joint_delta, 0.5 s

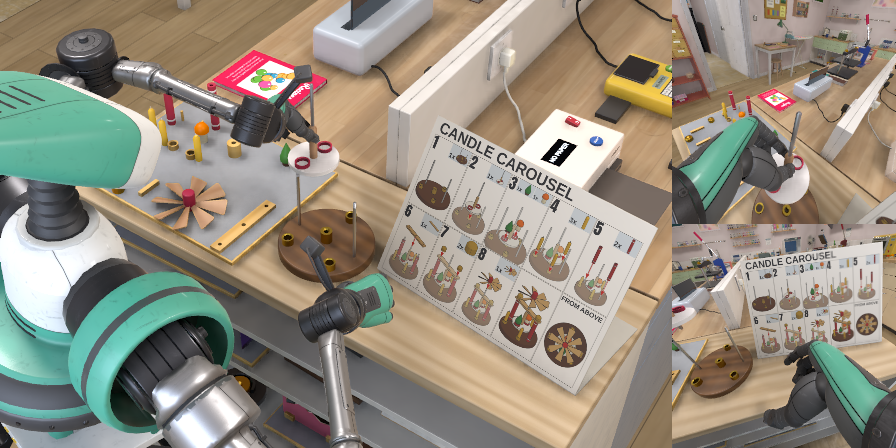R joints 18 65 -34 139 -152 52 -83, 423 -106 123, 18 65 -74, 97 -26 1, 51, tips 15 1 124, 15 92 126, 6 44 74, -10 40 66, -21 39 60. L joints 95 39 -88 117 42 -109 157, 535 138 248, 63 -16 -76, -24 -97 0, 2, tips 15 -33 124, 16 -56 126, 7 -45 62, -10 -42 56, -22 -42 51. Torso joints 302. Base. Camera -289 -935 1277, 47 57 -68, 77 -64 -1

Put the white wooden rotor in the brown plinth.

R499500500499499498500499t500500500i500500500m500500500r500499500l501500500 L414426422452415528595498t504476490i506526487m500500500r500500500l501501500 T501 B500500500
